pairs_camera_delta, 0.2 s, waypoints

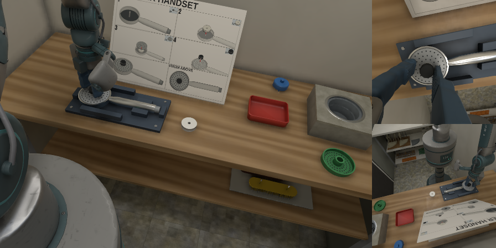R -274 -99 849, -9 67 74, 77 52 -38, 41. Base. Camera 642, 9 -67 -74

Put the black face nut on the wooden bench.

position x=-1 y=+4 z=-5 rotation rx=-1.8 ry=+12.4 rz=+13.5 | base forward=+1 left=-1 turn_left=+0.0
